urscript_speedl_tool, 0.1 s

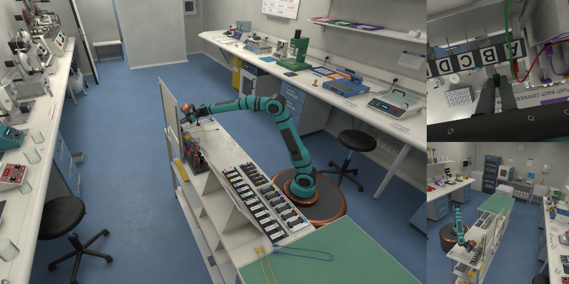R -268 883 1465, -88 27 -40, 41 0 -91, 10. Camera 981, 0 59 81, 100 1 0

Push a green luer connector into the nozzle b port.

speedl(in_tool([0.003, 0.000, -0.001, 0.00, 0.00, 0.00]), a=5)
rq_move(254)
